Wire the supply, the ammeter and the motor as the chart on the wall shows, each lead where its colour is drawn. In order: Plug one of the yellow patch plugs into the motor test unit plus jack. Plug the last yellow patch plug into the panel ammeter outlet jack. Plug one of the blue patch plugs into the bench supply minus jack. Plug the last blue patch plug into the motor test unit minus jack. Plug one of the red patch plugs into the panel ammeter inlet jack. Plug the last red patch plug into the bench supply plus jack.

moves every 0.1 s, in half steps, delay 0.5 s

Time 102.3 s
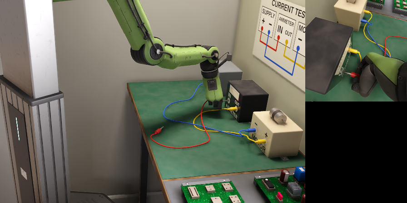C525 R575658585524580555507555417002t517534607i518556608m507545563r490543556e501591539

Ri501491495
R505500501t502513494i502487493
R515500502
R520500502t501510495i502490495
R516498504t501511495i502489494
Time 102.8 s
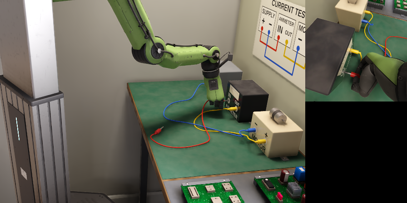C525 R575658585524580555507555417002t517534606i519556608m507545563r490543556e501590540

R514498503t503513493i503487492
R511500503t503515492i503485491
R511498503t503517491i503484490
R512498504t504519489i504482488
R516498504t504520488i504481487
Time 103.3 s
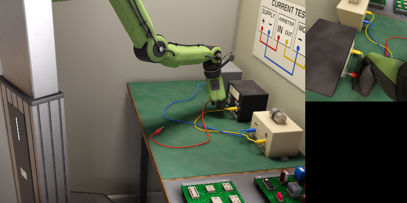C525 R577658585524580554506555416002t516534606i518556608m507545563r490543556e504589541

R522498505
R527498507
R533498508
R536498509501498497500
hold
